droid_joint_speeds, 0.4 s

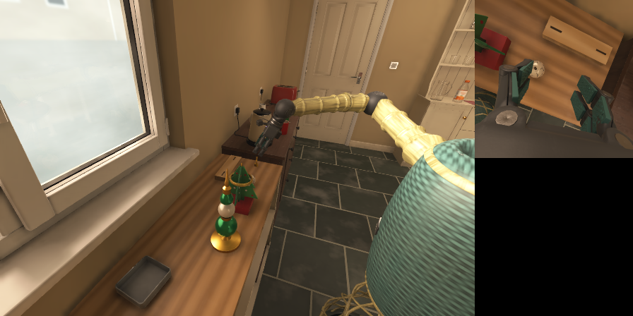R joints 110 57 75 115 88 67 33, 751 -220 188, 37 19 -91, 44 -90 -1, 76. Torso joints 523. Camera 264 637 665, 51 -71 -48, -80 -60 4

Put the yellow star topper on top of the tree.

[-0.15, 0.14, -0.05, -0.33, 0.12, -0.11, -0.64, 0.32, 0.003]
